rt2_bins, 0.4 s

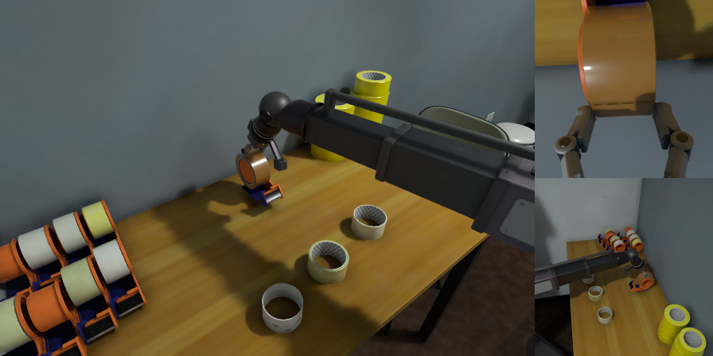R 524 711 148, 38 38 -84, -71 70 0, 48. Camera -179 539 609, 78 15 -60, 18 -98 -2

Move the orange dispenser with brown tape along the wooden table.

0 128 129 107 128 128 128 114
